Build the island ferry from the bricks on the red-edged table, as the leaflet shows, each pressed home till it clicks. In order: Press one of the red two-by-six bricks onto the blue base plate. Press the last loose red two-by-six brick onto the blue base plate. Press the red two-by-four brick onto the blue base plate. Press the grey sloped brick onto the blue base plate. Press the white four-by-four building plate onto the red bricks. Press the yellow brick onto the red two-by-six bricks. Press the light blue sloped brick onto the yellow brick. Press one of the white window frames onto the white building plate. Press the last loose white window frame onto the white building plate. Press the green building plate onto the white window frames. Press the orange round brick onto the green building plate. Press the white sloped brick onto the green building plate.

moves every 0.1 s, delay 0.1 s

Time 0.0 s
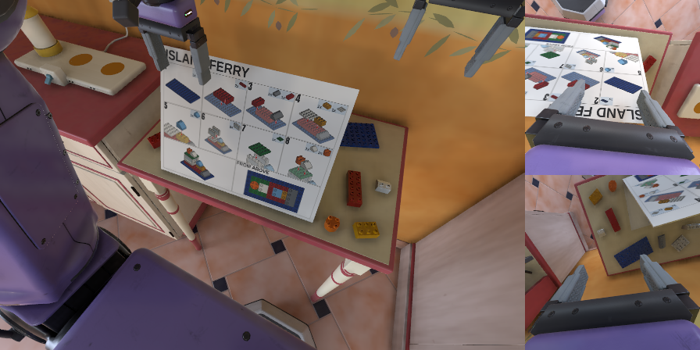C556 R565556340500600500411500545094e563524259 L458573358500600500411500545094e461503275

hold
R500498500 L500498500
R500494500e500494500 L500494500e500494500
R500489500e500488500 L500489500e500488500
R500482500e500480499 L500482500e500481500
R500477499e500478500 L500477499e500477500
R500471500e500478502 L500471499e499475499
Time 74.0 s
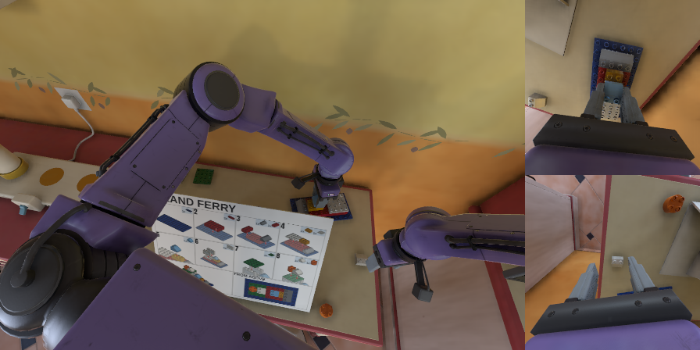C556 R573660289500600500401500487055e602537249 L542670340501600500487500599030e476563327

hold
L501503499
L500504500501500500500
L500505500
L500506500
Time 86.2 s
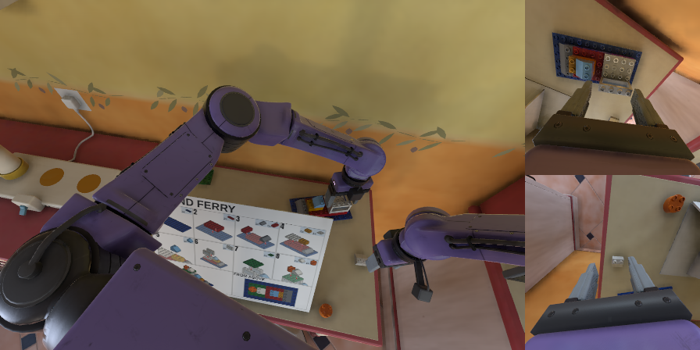C556 R573660289500600500401500487055e602537249 L555663337500600500599500516071e482572324

L440486516500487501500e449474518
L435494516499484501500
L435497516499483501500
L435499516499482501500
L435500515499482501500
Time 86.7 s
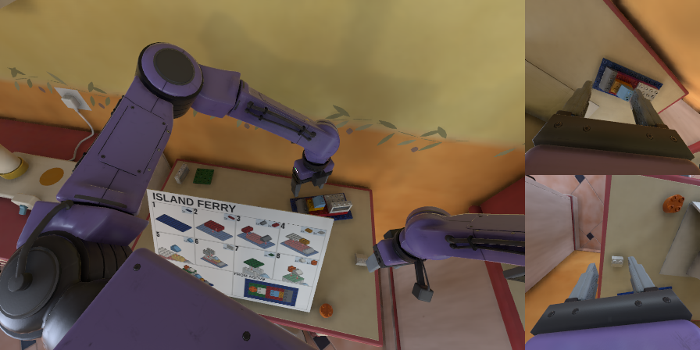C556 R573660288500600500401500487055e602537248 L528658344501600500593499537071e460559331

L435501515499482501500e447491501
L435502515500481501500e447494498
L436503516500481501500e448497495
L436504516500481501505
L436504516500480501500
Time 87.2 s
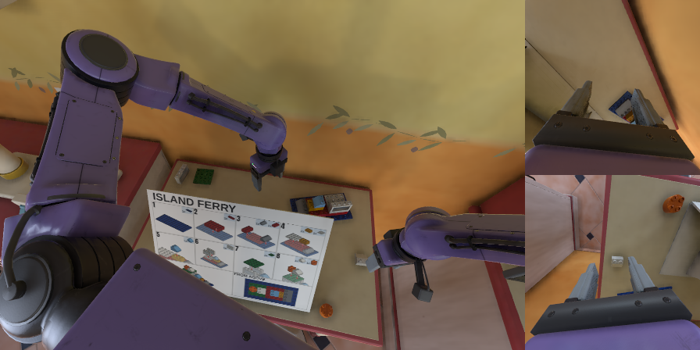C556 R573660289500600500401500487055e602537249 L499658351500600500578499563071e436554331

L436505515499480500500
L437505516499480500500e452506484
L437506516500480501500e454509482
L437507517500480501500e456512480
L437508517500480501500
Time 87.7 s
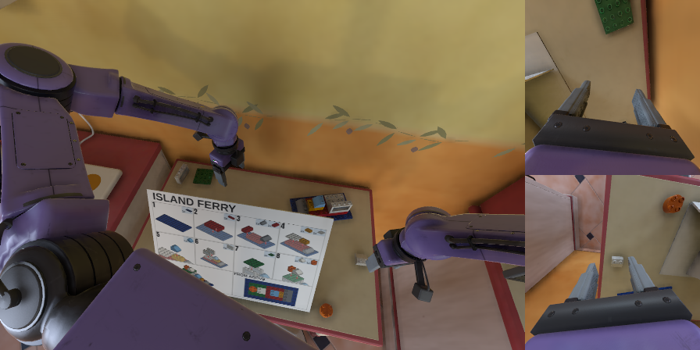C556 R573660289500600500401500487055e602537249 L470660358501600500555499584076e414556324

L436509518500482501500
L436510519500484501500
L436512520500488501500
L438513520500492501500e477518482
L445513519e484516487
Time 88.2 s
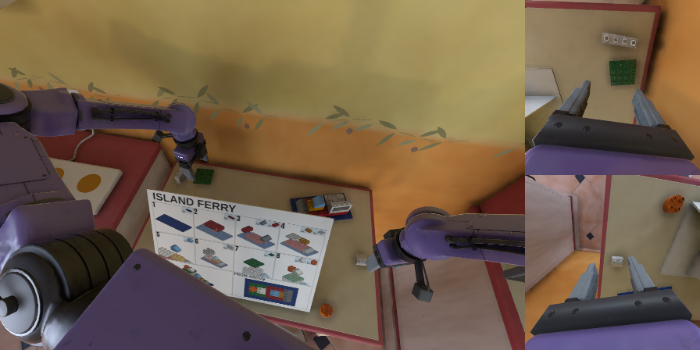C556 R573660289500600500401500487055e602537249 L441665367501600500532500595076e397562314

L454513516e490513492
L469513511
L483512506
L494508503
hold
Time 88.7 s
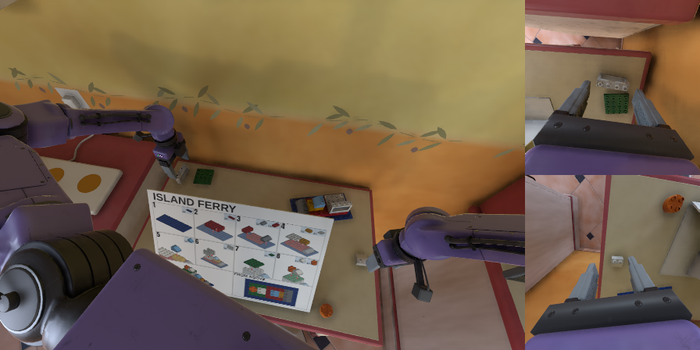C556 R573660289500600500401500487055e602537249 L425671372500600500530500595076e393568311

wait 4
L500500500
hold
hold
L500507500
L501515499
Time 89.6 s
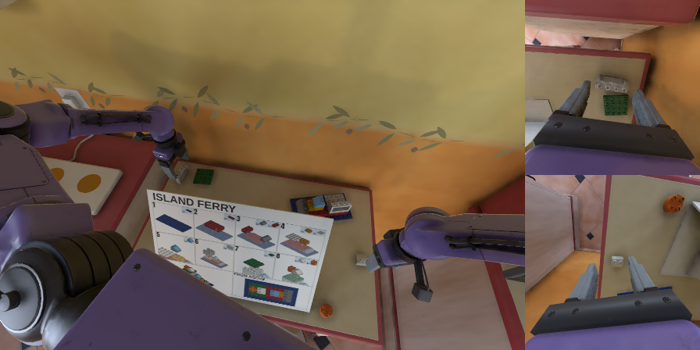C556 R573660289500600500401500487055e602537249 L425671372500600500530500595076e393567311

L501520499
L500519500
L500514500
L500508500
hold
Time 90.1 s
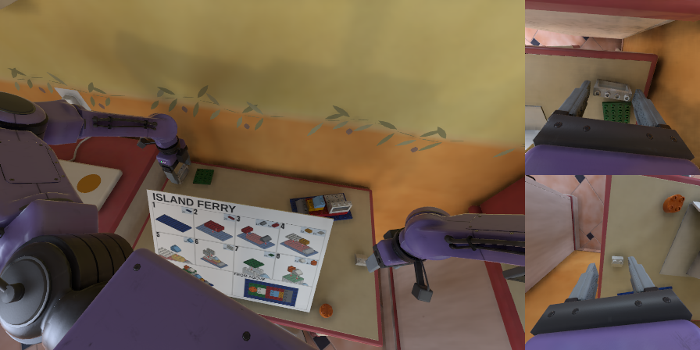C556 R573660288500600500401500487055e602537249 L425679372500600500530500595076e397568315

hold
L500500500
L500500500500501500476
hold
hold
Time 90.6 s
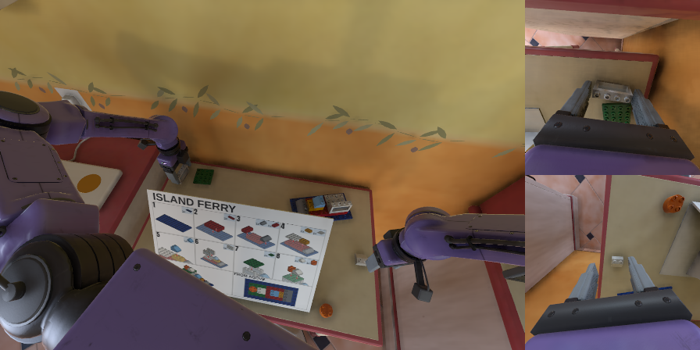C556 R573660289500600500401500487055e602537249 L425680372500600500531500595062e398568316

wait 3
L506491497500499500500
L515483493500497500500
L532478488500491500500
L547480483500485500500e507486504
L557483482499481500500e519483513
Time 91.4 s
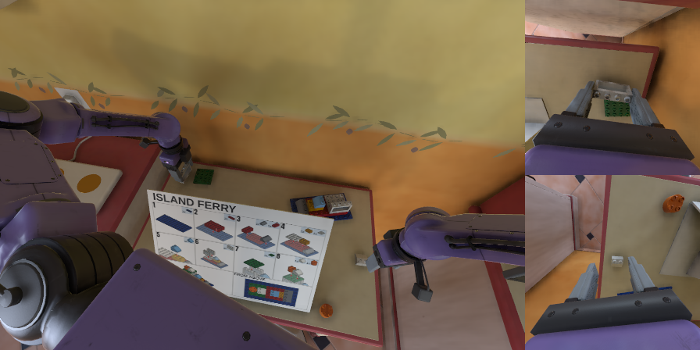C556 R573660289500600500401500487055e602537249 L430675370500600500527500596063e397566314

L561486484499478500500e528481518
L562489487499476500500e537481522
L561492488500475500500
L561493490500474499500
L561493491500473499500
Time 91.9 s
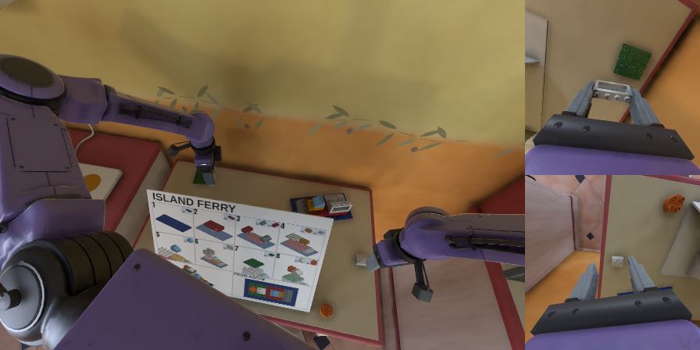C556 R573660289500600500401500487055e602537249 L458668363499600500492500600063e410557323

L560494492500472499500
L560494493500472500500e551491512
L560496492500472500500e551495509
L560496493500471499500
L559497492500471499500
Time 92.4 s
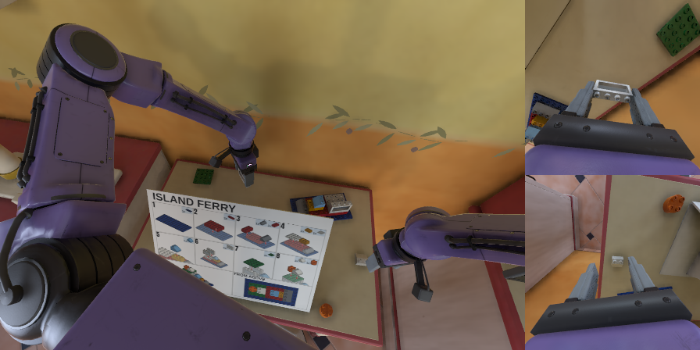C556 R573660289500600500401500487055e602537249 L485666360499600500450500587063e434552330

L559496492500471499500
L559497491500471500500
L558497491500470500500e550504494
L558499490500470500500e546506491
L558499489501470499500e546509489
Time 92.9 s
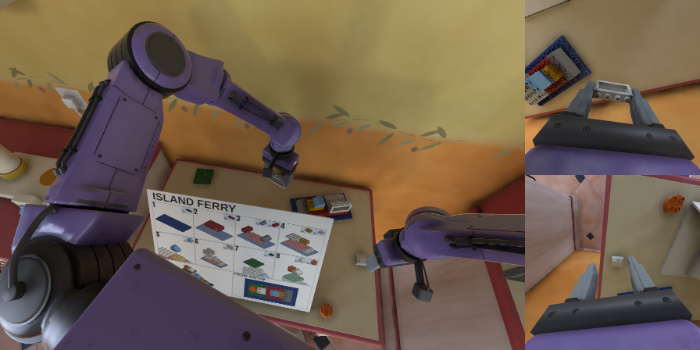C556 R573660289500600500401500487055e602537249 L513665356499600499416500554063e459551329

L558500488501471499500
L558500488501471499500
L558501487500472500500
L557501488500474500500
L552503489500479499500
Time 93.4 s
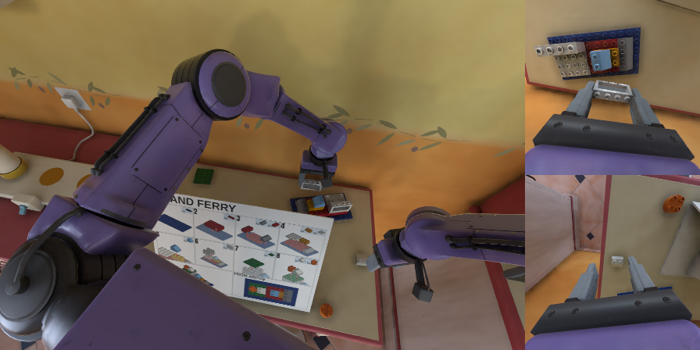C556 R573660289500600500401500487055e602537249 L540664351499600500400500510063e481557323

L544505492501484499500
L528509495501491499500
L514512499
L504510501
L500505501
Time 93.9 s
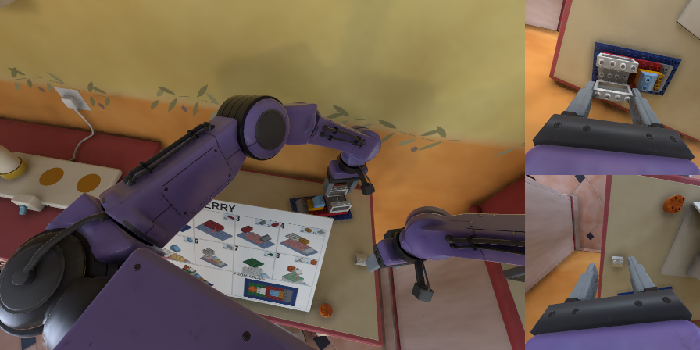C556 R573660289500600500401500487055e602537249 L557667348500600500401500487063e494568316

L499501500500500500500
hold
L500499500
hold
hold
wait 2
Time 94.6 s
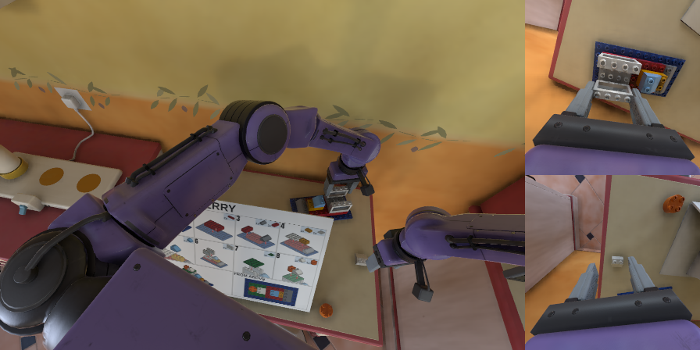C556 R573660289500600500401500487055e602537249 L558669348500600500401500487063e494569315

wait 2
L499501500
L499503501
L499503501
L499503500
L500504499
L500505499
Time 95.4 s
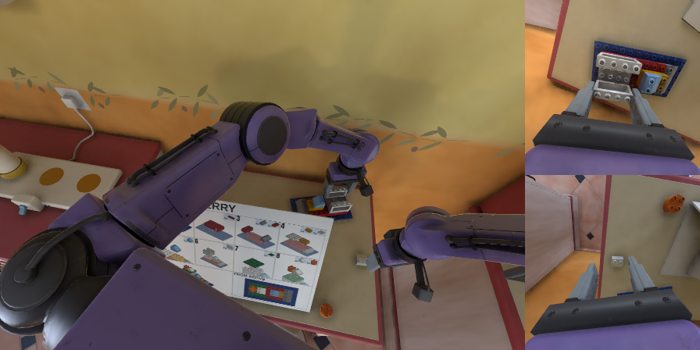C556 R573660289500600500401500487055e602537249 L557670348500600500401500487063e494570315

L500506500
L500508500
L500510500
L500510500
hold
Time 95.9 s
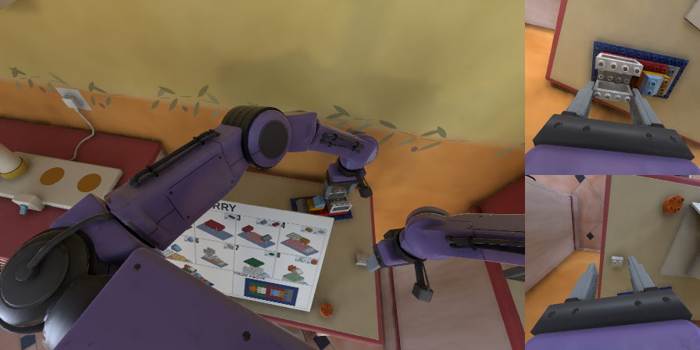C556 R574660289500600500401500487055e603537249 L558671348500600500401500487063e495572316

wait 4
L500504500
L500501500500500500514
L500500500500500500508
hold
hold
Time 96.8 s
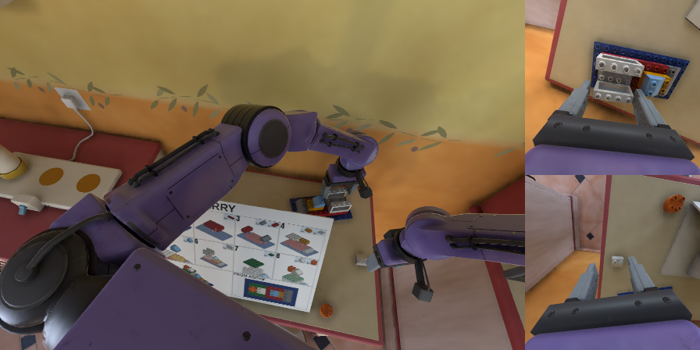C556 R573660288500600500401500487055e602537248 L557671348500600500401500487070e495571315

L499497500
L499488500e494491504
L497478501
L484470504
L467468508500501500500
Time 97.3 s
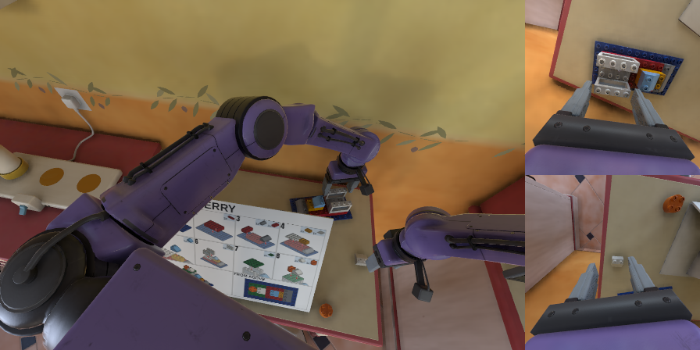C556 R573660289500600500401500487055e602537249 L556666348500600500401500487071e493568316

L449475511500503500500
L437486513499504500491
L432496514499504500500
L431501515499504501500e453480516
L431504515499504501500
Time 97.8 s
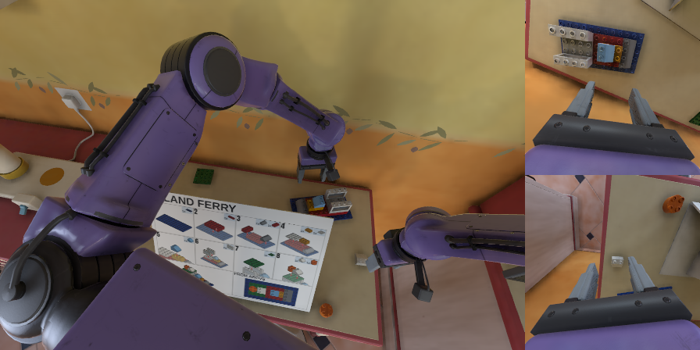C556 R573660289500600500401500487055e602537249 L532658354501600500400501491062e478550322

L431505515499505501500
L431506515500505501500
L431507514500505501500e453495507
L432509514500504500500
L432510514500504500500
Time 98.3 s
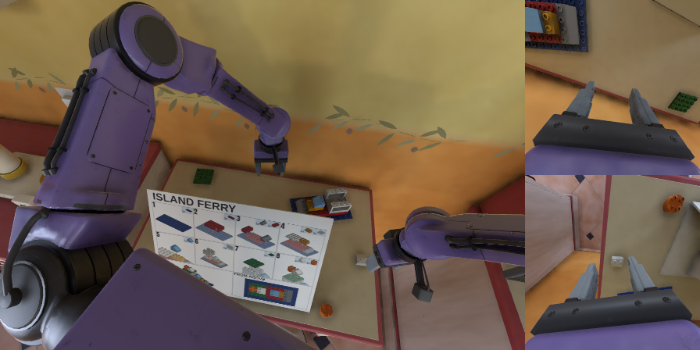C556 R573660289500600500401500487055e602537249 L500661360500600500400500499062e456544327

L433511515500504501500
L433512514500504501500e454506500
L433513514500504501500e453511499
L433515514500504500500
L435517514500503500500
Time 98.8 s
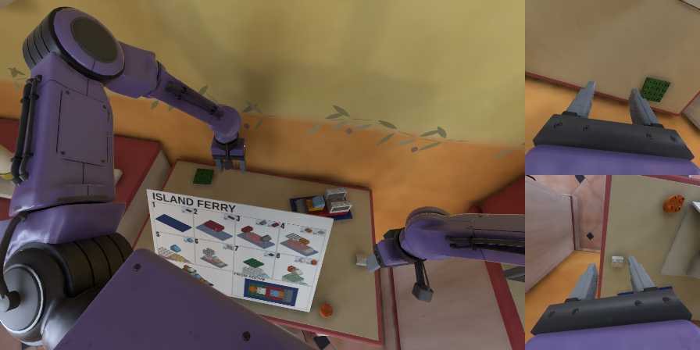C556 R573660289500600500401500487055e602537249 L469666367500600500400500506062e434546328

L438519513500503501500
L447521511500502501500e471520496
L458521509e478521498
L474520506e488518500
L487517503
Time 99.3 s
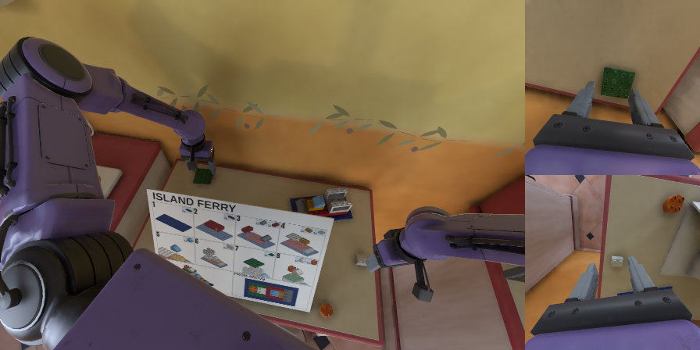C556 R573660289500600500401500487055e602537249 L445675372500600500400501509062e418555326

hold
hold
L501500500
hold
hold
hold
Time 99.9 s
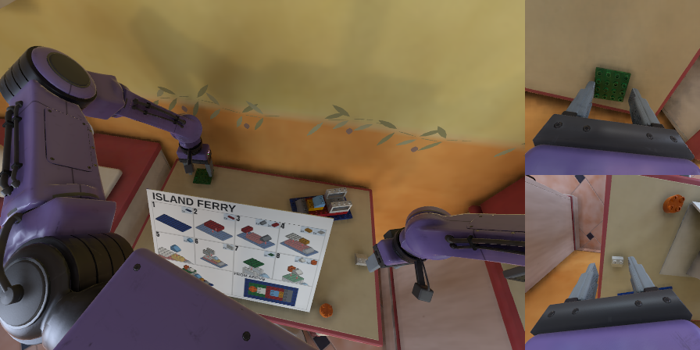C556 R573660289500600500401500487055e602537249 L443679372500600500400500509062e417558326

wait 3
L501500500
hold
L501500500
hold
hold
L502503500
